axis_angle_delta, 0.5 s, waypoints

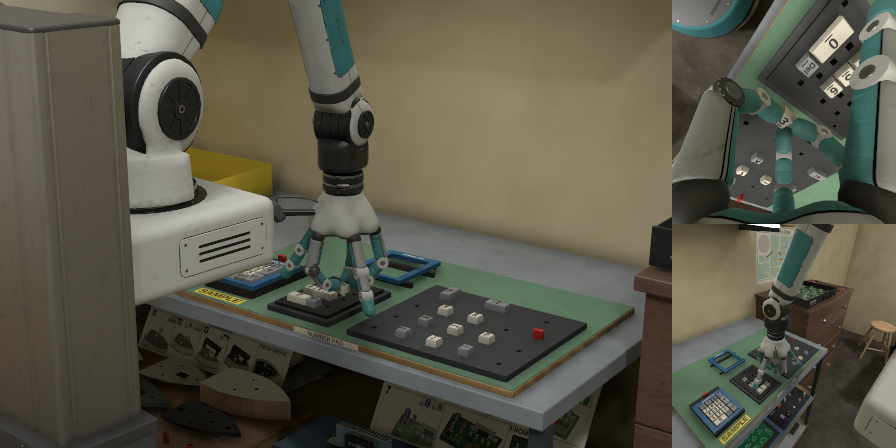R 478 86 63, 0 0 -100, 99 -14 0, 15, tips 0 -15 133, 100 -33 140, 10 13 133, -9 13 133, -100 -33 140. Base. Camera -658 -990 640, 69 66 -29, 69 -72 0

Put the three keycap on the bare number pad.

position: 0.4 3.4 -0.1; rotation: 0.01 0.00 -1.00 54.3; gripper: 0.0; thumb: 0.0 0.5 -0.4; index: 0.0 0.0 0.0; middle: -0.3 -0.4 -0.4; ring: 0.4 -0.5 -0.4; little: 0.1 0.1 0.1
base: 0.0 0.0 0.0
